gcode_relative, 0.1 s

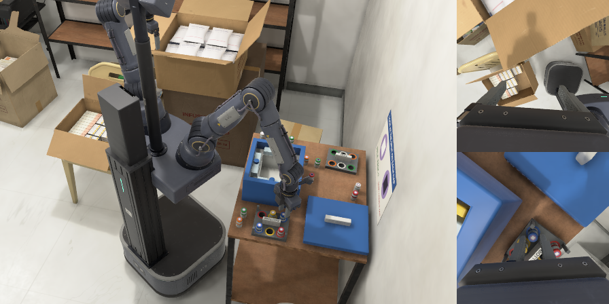R 142 -569 68, -1 0 -100, -26 -97 0, 29. L 311 454 292, 0 0 -100, 0 -100 0, 110. Base. Camera -754 -1111 1436, 51 48 -72, 71 -71 2

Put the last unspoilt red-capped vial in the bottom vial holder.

T1 G91 G1 X2.2 Y-0.8 Z22.3 A0.0 B-0.2 C0.0 S34.7
